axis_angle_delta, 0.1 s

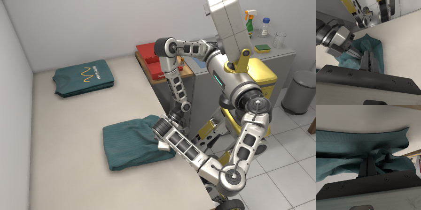R 396 39 809, 70 38 -61, -46 89 3, 2. L 372 115 879, -22 -37 -90, 35 83 -42, 3. Base. Camera 585 779 1748, -18 -71 -68, -97 25 -1

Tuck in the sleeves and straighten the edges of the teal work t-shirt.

right position: -0.2 -0.1 0.2; gripper: 0.0
left position: 0.0 0.0 0.0; gripper: 0.6
